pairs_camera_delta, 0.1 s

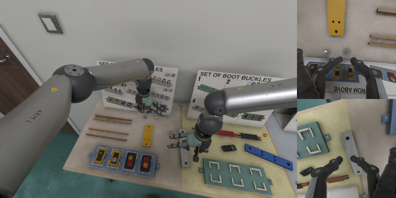R 198 229 641, -1 65 76, -95 -24 19, 18, tips 0 -19 145, 23 102 129, 0 17 146, -23 103 129. L -22 69 810, 0 65 76, -99 -11 10, 18, tips 0 19 145, 23 -102 129, 0 -17 147, -23 -100 131. Base. Head -3 49. Camera 714, 0 -66 -75

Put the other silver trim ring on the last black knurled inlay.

R: position x=+0 y=+0 z=+0 rotation rx=+0.0 ry=+0.0 rz=+0.0 grip=+1 thumb thumb_x=+0 thumb_y=+0 thumb_z=+0 index index_x=+0 index_y=+0 index_z=+0 middle middle_x=+0 middle_y=+1 middle_z=+0 ring ring_x=+0 ring_y=+0 ring_z=+0 | L: position x=+1 y=+4 z=+4 grip=+1 thumb thumb_x=+0 thumb_y=+0 thumb_z=+0 index index_x=+0 index_y=+0 index_z=+0 middle middle_x=+0 middle_y=+0 middle_z=+0 ring ring_x=+0 ring_y=-3 ring_z=-3 | base forward=+0 left=+0 turn_left=+0.0
